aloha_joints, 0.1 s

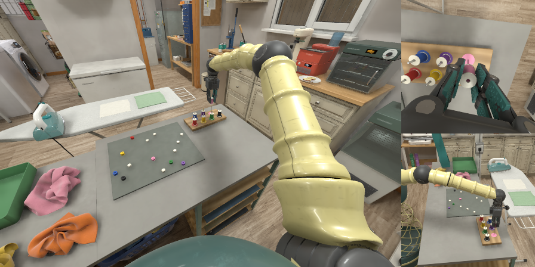R joints 117 25 21 50 -32 -71 2, 977 -451 143, 1 0 -100, -5 -100 0, 23. Torso joints 568. Base. Camera 129 -32 626, 71 -28 -65, -37 -93 0
[2.041, 0.429, 0.372, 0.881, -0.561, -1.232, 0.042, 0.21, 0.568, 0.000, 0.000, 0.000]

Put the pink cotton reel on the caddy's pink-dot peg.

[2.031, 0.432, 0.367, 0.897, -0.561, -1.206, 0.046, 0.01, 0.568, 0.000, 0.000, 0.000]
